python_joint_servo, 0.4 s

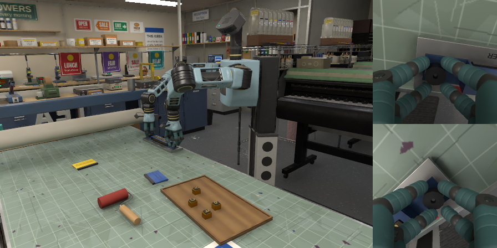R joints 95 17 -125 71 107 -60 142, 539 -113 39, 0 0 -100, -6 -100 0, 10, tips 18 -15 131, 19 11 130, -19 15 131, -19 -4 127. L joints 96 27 -121 110 84 -61 -140, 387 80 38, 0 0 -100, 72 -69 0, 12, tips 19 14 131, 19 -14 131, -19 -12 130, -19 14 131. Torso joints 729. Base. Camera 317 1441 514, 0 -97 -26, -100 1 -3
right.servo_j([1.653, 0.302, -2.177, 1.246, 1.861, -1.052, 2.472])
right.gripper.move(0.010)
right.move_thumb(0.018, -0.015, 0.131)
right.move_index(0.019, 0.011, 0.130)
right.move_middle(-0.019, 0.015, 0.131)
right.move_ring(-0.019, -0.004, 0.127)
left.servo_j([1.672, 0.473, -2.120, 1.925, 1.470, -1.070, -2.448])
left.gripper.move(0.012)
left.move_thumb(0.019, 0.014, 0.131)
left.move_index(0.019, -0.014, 0.131)
left.move_middle(-0.019, -0.012, 0.130)
left.move_ring(-0.019, 0.014, 0.131)
torso.move(0.729)
base.move(0.000, 0.000, 0.000)

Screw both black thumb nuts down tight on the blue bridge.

right.servo_j([1.618, 0.320, -2.118, 1.241, 1.805, -1.085, 1.455])
right.gripper.move(0.017)
right.move_thumb(0.018, -0.016, 0.131)
right.move_index(0.019, 0.016, 0.131)
right.move_middle(-0.019, 0.016, 0.131)
right.move_ring(-0.019, -0.020, 0.132)
left.servo_j([1.652, 0.484, -2.094, 1.925, 1.461, -1.095, -1.438])
left.gripper.move(0.017)
left.move_thumb(0.019, 0.017, 0.131)
left.move_index(0.019, -0.017, 0.132)
left.move_middle(-0.019, -0.017, 0.131)
left.move_ring(-0.019, 0.016, 0.131)
